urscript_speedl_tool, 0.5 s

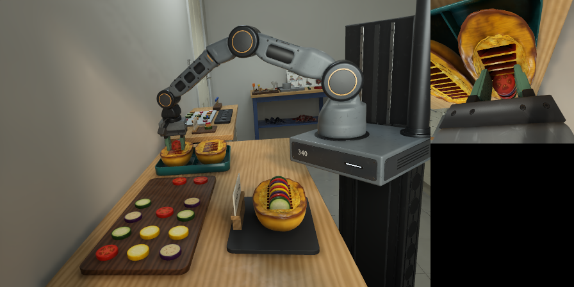R -182 321 1168, 0 100 10, -100 -1 7, 43. Base. Camera 1253, -3 27 96, 100 10 0

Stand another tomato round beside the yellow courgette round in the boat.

speedl(in_tool([0.000, 0.001, 0.003, -0.01, 0.16, 0.00]), a=5)
rq_move(98)
set_base([0.000, 0.000, 0.000])
